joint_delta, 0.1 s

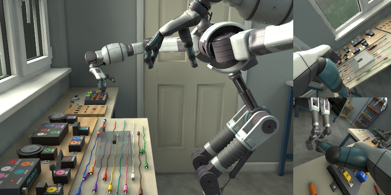R joints 114 50 -95 65 127 -91 -109, 759 -384 42, -1 3 -100, -51 86 3, 0, tips 116 60 78, 27 76 136, 9 54 93. L joints 102 131 -53 128 112 -63 3, 362 582 370, 0 0 -100, -100 0 0, 119, tips 22 14 152, 30 -130 154, 6 -130 154. Torso joints 388. Base. Camera 444 1503 487, 0 -97 -25, -100 0 0

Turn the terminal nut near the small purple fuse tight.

R512439480457436366302501t500500500i500500500m500500500 L501500500500501500500500 B500500500
